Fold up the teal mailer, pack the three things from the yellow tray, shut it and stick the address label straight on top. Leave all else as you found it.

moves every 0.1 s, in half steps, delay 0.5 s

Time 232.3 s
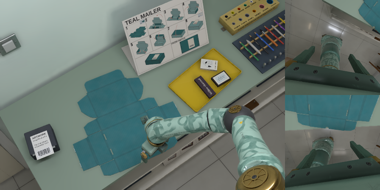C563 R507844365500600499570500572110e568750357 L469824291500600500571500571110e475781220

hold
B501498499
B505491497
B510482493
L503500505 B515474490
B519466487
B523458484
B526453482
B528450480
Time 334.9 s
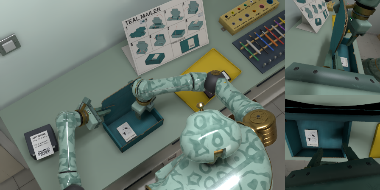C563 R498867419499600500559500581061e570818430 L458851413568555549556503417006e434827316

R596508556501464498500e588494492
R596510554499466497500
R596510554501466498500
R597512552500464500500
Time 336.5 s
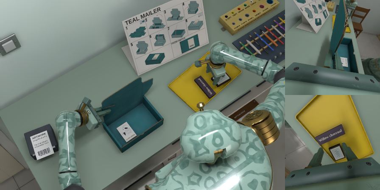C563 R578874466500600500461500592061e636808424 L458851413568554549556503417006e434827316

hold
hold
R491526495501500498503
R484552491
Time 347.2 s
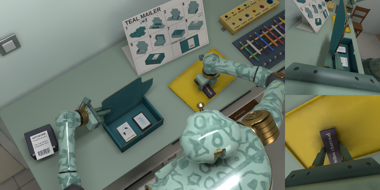C563 R570890462500600500583500555042e629815425 L458851413568555549556503417006e434827316

hold
R500496500
R500482500
R500464500
R498446499
R498438499
R500458500
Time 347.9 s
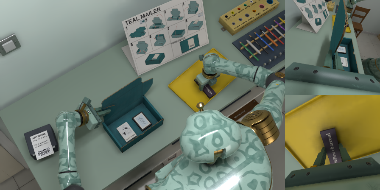C563 R570891462500600500583500555040e629815425 L458851413568555549556503417006e434827316

hold
hold
hold
R463490478
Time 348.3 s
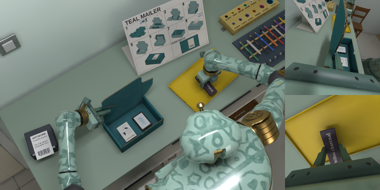C563 R570882462500600500583500555040e631812426 L458851413568555549556503417006e434827316

R426480456500498500500
R406476445
R408478446500498500500e441526515
R410478446
R411478444498498499500
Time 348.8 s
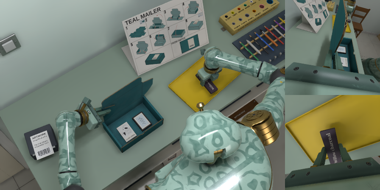C563 R570879462500600500583500555040e632810426 L458851413568555549556503417006e434827316

R411478444498496499500
R410478446
R409482448
R409486450500498500500
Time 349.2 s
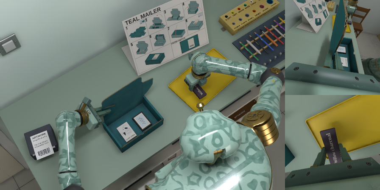C563 R553874452500600500583500556040e622814429 L458851413568555549556503417006e434827316

R407490450
R404494451e406512493
R404498453499498502500e404512484
R405500455e404508478
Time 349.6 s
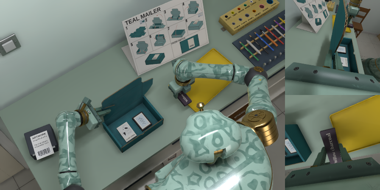C563 R534870440500600500582500558040e606817433 L458851413568555549556503417006e434827316

R405500455
R411508457
R440534471500498500500
R471560487
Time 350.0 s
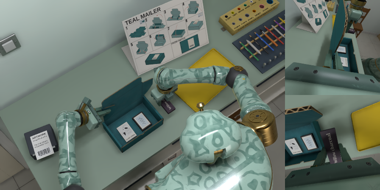C563 R515867429501600500581500559040e587818433 L458851413568555549556503417006e434827316

R490578497
R497578501501500503500
R501560503
R503538503501500503508
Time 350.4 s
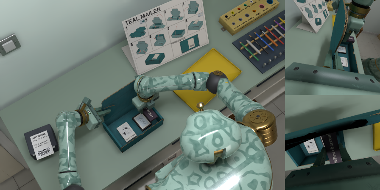C563 R495868420501600500580500559040e567819428 L458851413568555549556503417006e434827316

R502518501
R502506501500500500500
hold
hold
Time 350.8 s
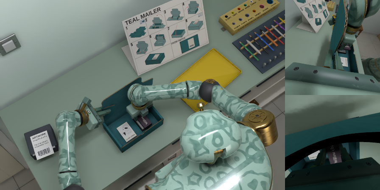C563 R491882418501600500580500560040e563825422 L458851413568555549556503417006e434827316

hold
hold
hold
R500468500
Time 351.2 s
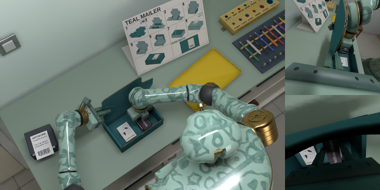C563 R491887418500600500580500560048e564827420 L458851413568555549556503417006e434827316

R500436500
R499410502
R501406503499496502497
R515428507502482513500e533484527
R529460513505466525500
R539482517505456531497
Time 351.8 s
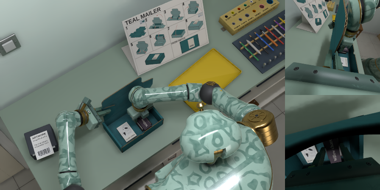C563 R491883418500600500580500560048e564827421 L458851413568555549556503417006e434827316

R538486518506454533500
R538488518506454533497
R538488518506452533500
R536488520506452533497
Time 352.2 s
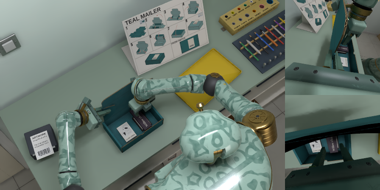C563 R493867419493600501574504567045e566820427 L458851413568555549556503417006e434827316

R535488524506452533500
R531488529506452533497
R528490532508452534500e569508480
R523492539507452536497
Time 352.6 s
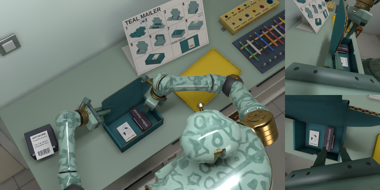C563 R501863423469595499546516587039e587826429 L458851413568555549556503417006e434827316

R520494542506452535500
R519494546506454535497
R518494548508452534500
R518494550508452534497
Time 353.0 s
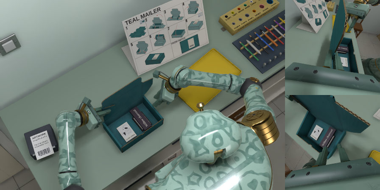C563 R508861428449585488509519598033e605828426 L458851413568555549556504417006e434827316

R516494549508454534500
R501494555506464527497
R481494561504474520500
R455494568503486511497
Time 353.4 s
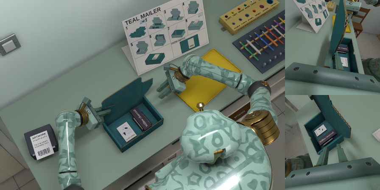C563 R513859437435571472472512595027e614828423 L458851413568555549556503417006e434827316

R438496562
R433498527501500498497
R440500489
R460500479503500499497
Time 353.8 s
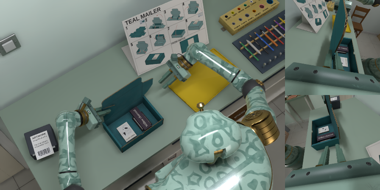C563 R515858448432557455444499583021e609829425 L458851413568555549556504417006e434827316

R480500490
R494502498
R498500499
hold
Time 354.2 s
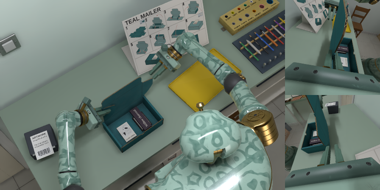C563 R503858457432555452440497580015e589824430 L458851414568555549556503417006e434827316

hold
R507502479498500499504
R514502456498500499524
R514502444
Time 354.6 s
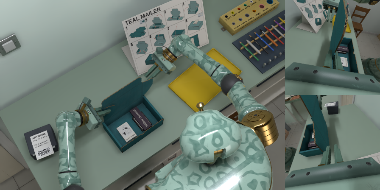C563 R499858455432556452440496580012e586825429 L458851413568555549556503417006e434827316

R503500444500498500515
R483500446
R469500452
R459500458
R453500464500500500496
